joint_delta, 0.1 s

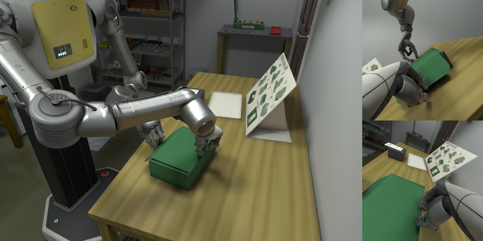R joints 61 30 -66 80 88 -55 -20, 648 7 851, -17 1 -99, 24 97 -3, 20, tips 16 33 134, 26 69 135, 7 69 135, -11 44 71. L joints 8 19 -68 115 -37 -81 71, 439 17 800, 29 -1 -96, -96 4 -29, 6, tips 17 -39 134, 26 -61 134, 7 -61 135, -11 -44 72. Torso joints 768. Base. Camera 875 -633 1403, -37 76 -54, 90 44 0

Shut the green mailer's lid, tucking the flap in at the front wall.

R496499498498498503498502t500499500i499501501m500501501r500500500 L476515477470399548561502t500500500i501498501m500498501r500500499 B500500500
